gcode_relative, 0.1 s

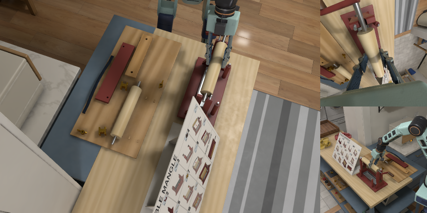R 548 68 200, 37 7 -93, 25 95 18, 43. Base. Camera 1169 -136 1108, -42 2 -91, -8 100 5

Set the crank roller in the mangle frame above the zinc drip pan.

G91 G1 X-0.2 Y0.3 Z-11.4 A0.0 B0.0 C0.0 S31.6
